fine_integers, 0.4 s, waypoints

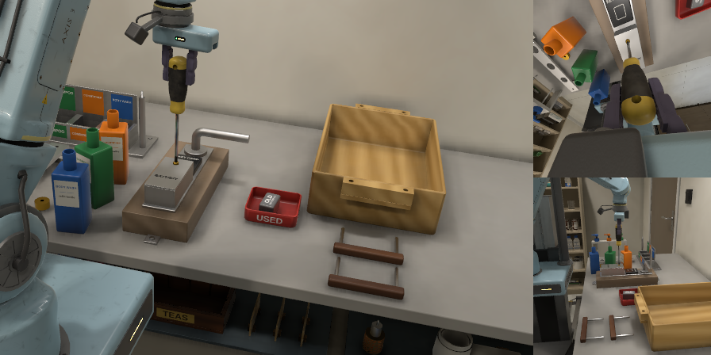R 110 485 263, -1 -4 -100, 99 -11 0, 31. Camera 439 -476 632, -13 86 -49, 98 19 9
11028,48508,26261,23151,20834,-545,3087

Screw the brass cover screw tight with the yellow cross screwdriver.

12072,49545,25949,30223,8105,-720,2191
